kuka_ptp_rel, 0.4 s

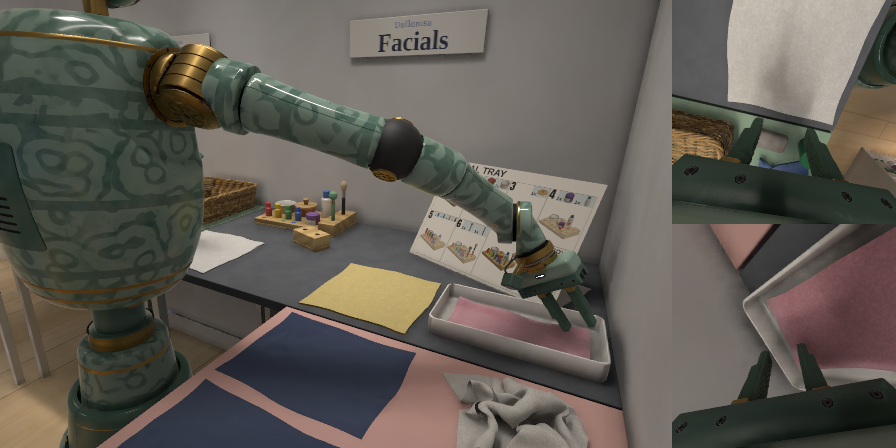R joints 55 69 -84 40 77 -53 -158, 346 -820 62, -1 -61 -79, 26 77 -59, 34. L joints 65 57 -76 127 105 -111 16, 357 230 144, 0 1 -100, -100 -2 0, 54. Torso joints 375. Base. Camera -417 -749 448, 83 47 -31, 49 -87 1

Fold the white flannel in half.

R: PTP_REL {A1 3.28, A2 10.55, A3 2.31, A4 21.55, A5 1.83, A6 -12.73, A7 18.95}
L: PTP_REL {A1 0.01, A2 -0.05, A3 0.00, A4 -0.09, A5 0.02, A6 -0.01, A7 -0.03}
